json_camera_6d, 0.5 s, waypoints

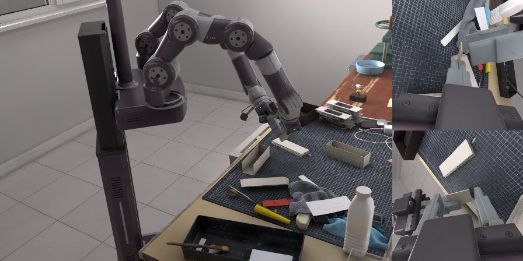R 338 -5 1495, 18 37 91, 30 86 -41, 56. L 313 9 1535, 39 82 -42, -54 -16 -83, 1. Camera 858, -7 -89 -45
{"right": {"position": [0.338, -0.005, 1.495], "rotation": [0.937, -0.347, -0.041, 0.300, 0.860, -0.413], "gripper": 0.056}, "left": {"position": [0.313, 0.009, 1.535], "rotation": [0.745, -0.550, -0.376, -0.539, -0.165, -0.826], "gripper": 0.001}}

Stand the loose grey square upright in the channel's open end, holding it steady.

{"right": {"position": [0.318, -0.001, 1.484], "rotation": [0.984, -0.097, -0.151, 0.032, 0.922, -0.385], "gripper": 0.056}, "left": {"position": [0.320, 0.009, 1.542], "rotation": [0.062, -0.476, -0.877, -0.917, 0.319, -0.239], "gripper": 0.001}}
